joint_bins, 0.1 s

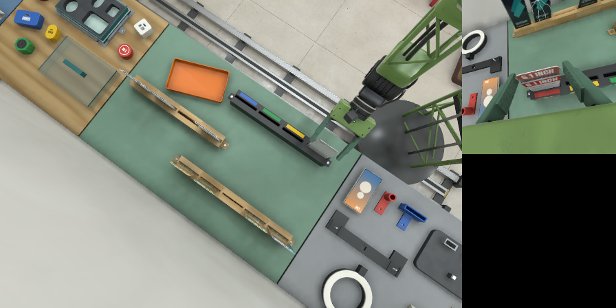R joints 6 43 143 128 57 -6, 683 98 934, 51 62 -60, 77 -64 0, 86. Torso joints 692. Base. Camera 981 205 1722, -1 -13 -99, -100 7 0

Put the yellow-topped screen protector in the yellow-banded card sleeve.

128 120 128 124 123 136 212 128 128 128 128
